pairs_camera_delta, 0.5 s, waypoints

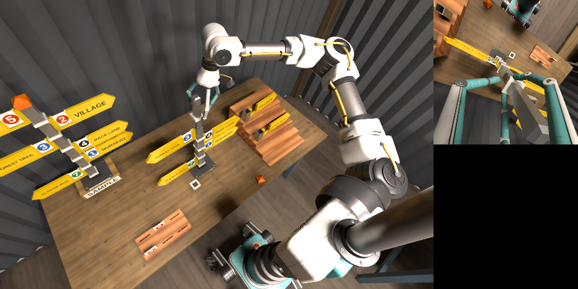R -60 -125 882, -19 65 74, -77 37 -52, 39, tips 0 -21 198, 25 11 199, -26 11 199. Base. Camera 1104, 3 -53 -84

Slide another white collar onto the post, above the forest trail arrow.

position x=-2 y=+32 z=+50 rotation rx=-0.6 ry=-0.9 rz=+0.5 grip=-15 thumb thumb_x=+0 thumb_y=+0 thumb_z=+0 index index_x=-10 index_y=-2 index_z=-2 middle middle_x=+10 middle_y=-2 middle_z=-2 | base forward=+0 left=+0 turn_left=+0.0
